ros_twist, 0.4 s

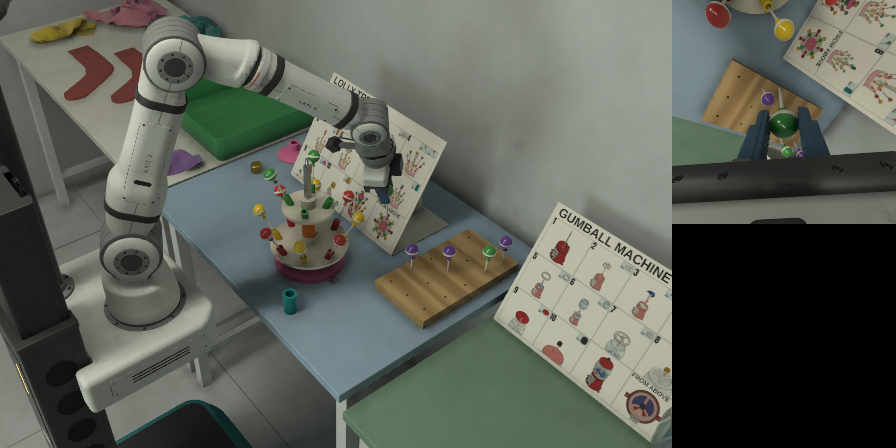R 549 -181 259, 34 11 -94, 72 60 33, 28. Base. Camera -301 -1086 1191, 48 60 -64, 78 -62 0

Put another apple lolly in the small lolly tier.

twist: {linear: {x: -0.221, y: 0.116, z: 0.063}, angular: {x: 0.21, y: -0.10, z: -0.20}}
gripper: {position: 0.022}
cmd_vel: {linear: {x: 0.000, y: 0.000}, angular: {z: 0.000}}
